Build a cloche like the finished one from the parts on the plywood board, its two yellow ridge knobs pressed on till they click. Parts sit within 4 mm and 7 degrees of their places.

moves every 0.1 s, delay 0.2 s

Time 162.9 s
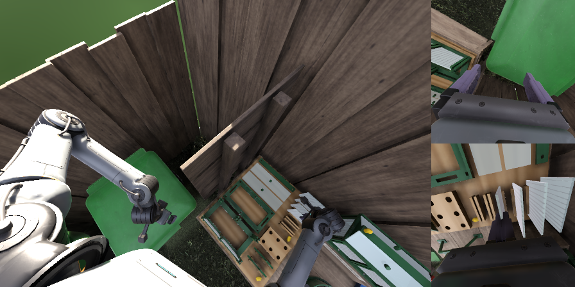C567 R612727246500600500573500568003e545652188 L446700252500600500412500548094e393603304

R468469481499485501500
R462474476499483500500
R461475476500482500500
R460475476500482501500
R460475477500482501500
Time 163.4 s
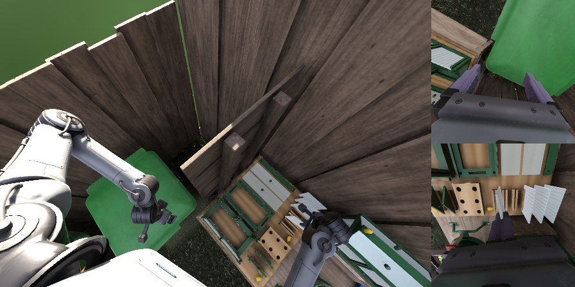C567 R599706238501600500558500581003e539652171 L446700252500600500412500548094e393603304

R461476479500482501500e480489466
R460478483499482501500e484487468
R457484494499482500500e495489471
R455491504500481500500e506492477
R454497514500482501500
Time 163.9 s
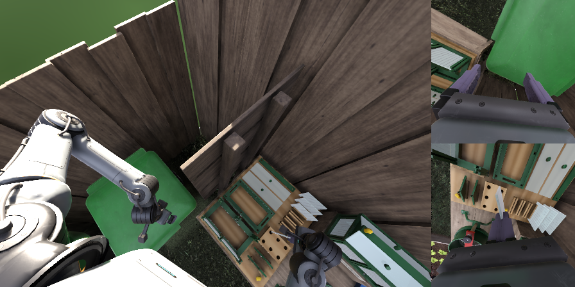C567 R577693226500600500527500596003e528646151 L446700252500600500412500548094e393603304

R453500520500483501500
R452501523500482501500
R453502523500482501500
R453502523501482500500
R453502523501482500500
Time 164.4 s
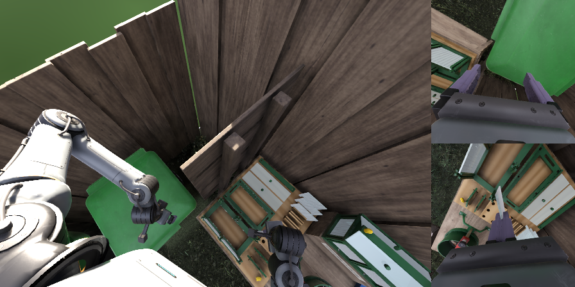C567 R552690233500600499493501600003e538645145 L446700252500600500412500548094e393603304

R453502524500483501500
R452501524500483501500
R452501524500482501500
R453502523500482501500
R453502521500483500500
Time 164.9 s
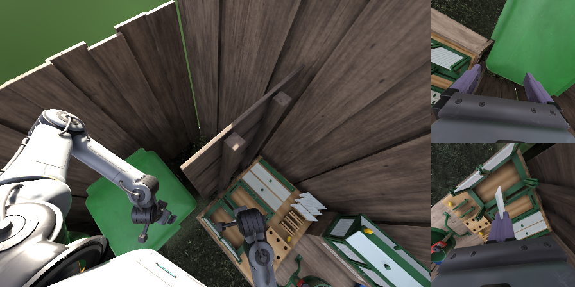C567 R526691246501600500461500592003e545650158 L446700252500600500412500548094e393603304

R456503518500484500500
R465505512500487501500
R476505506500491501500
R489503501
R497501500
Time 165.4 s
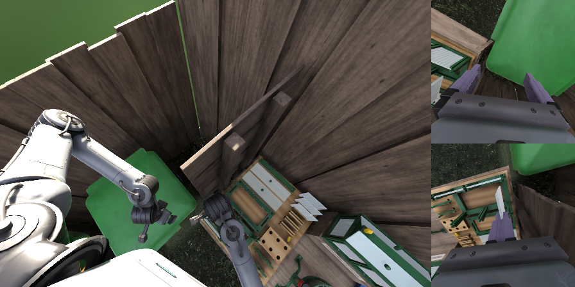C567 R502693256500600500434500575003e540652175 L446700252500600500412500548094e393603304

R500500500500500500500
hold
R500501500
R500504500
R500507500
R500510500
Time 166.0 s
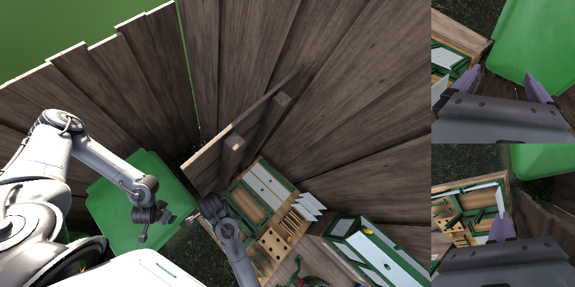C567 R499694256500600500431500573003e539652177 L446700252500600500412500548094e393603304

R500512500
R500512500
R500514500
R500520500
R500528500
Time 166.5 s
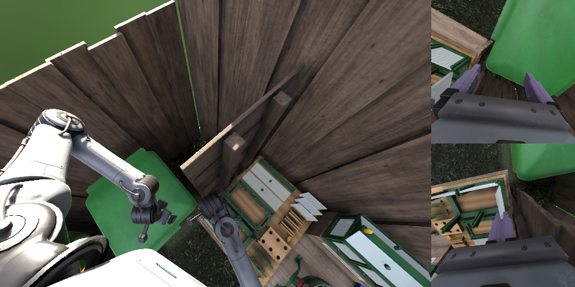C567 R499700256500600500432500573003e540652177 L446700252500600500412500548094e393603304

R500532500
R501534500
R501532500
R500528500
R499521500
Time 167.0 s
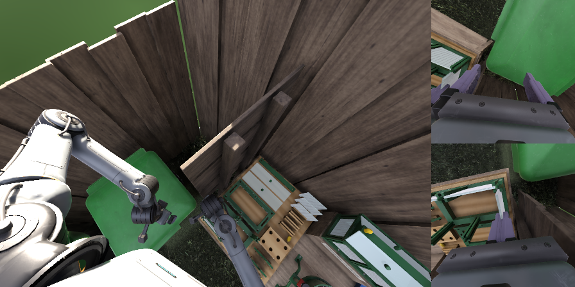C567 R499716256500600500432501573003e542652178 L446700252500600500412500548094e393603304

R500514500
R500507500
hold
hold
R500501499500500500517
